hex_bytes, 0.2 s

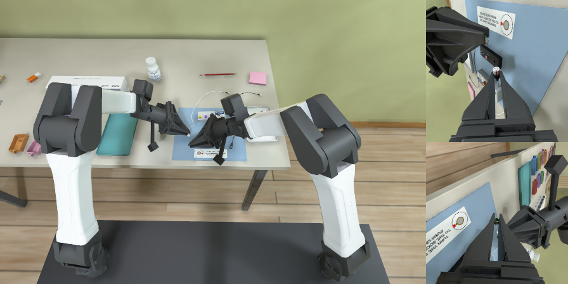R -71 630 391, -84 54 11, -49 -82 28, 7. L -95 643 451, 81 58 13, -56 82 -13, 9. Camera 691, 0 84 54, 100 0 0

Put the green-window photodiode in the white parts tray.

70982864B88276383BFFF82381E8276C07C6873ED2
